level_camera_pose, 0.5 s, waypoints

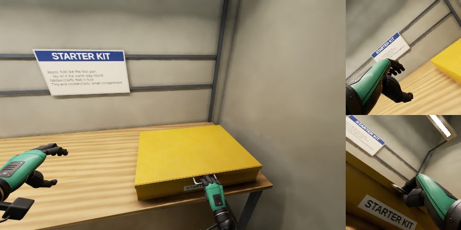R 150 560 425, -16 41 90, -8 -91 40, 0, tips 13 47 122, 21 51 125, 4 52 124, -12 46 121, -28 56 110. L -362 316 290, -6 79 61, 7 61 -79, 69, tips 15 -5 124, 22 -89 125, 4 -89 125, -13 -90 122, -28 -91 108. Base. Head -10 24. Camera 1487, 0 42 91, 100 0 0
R537640356484541590492409540000t500500500i500500500m500500500r500500500l500500500 L409579323494579561507561421069t500500500i500500500m500500500r500500500l500500500 B500500500 E500500

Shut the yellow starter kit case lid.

R538639355484541590493409541009t503489502i500506501m500506501r499512501l500505498 L410579323494579561507561421070l500501500
